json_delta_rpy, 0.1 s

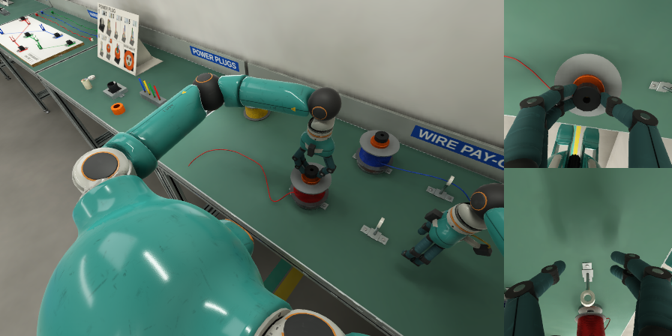R 484 -313 77, 0 22 -98, -100 -2 0, 66, tips 0 -42 146, 12 41 146, -12 41 147. L 484 -2 138, 0 4 -100, 11 -99 -4, 29, tips 0 23 145, 12 -23 146, -12 -23 146. Base. Camera 26 -237 744, 45 48 -76, 65 -75 -9

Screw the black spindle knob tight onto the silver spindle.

{"left": {"position": {"x": -0.3, "y": -0.3, "z": -0.1}, "rotation": {"roll": 0.0, "pitch": 0.0, "yaw": -11.5}, "grip": 0.11}}
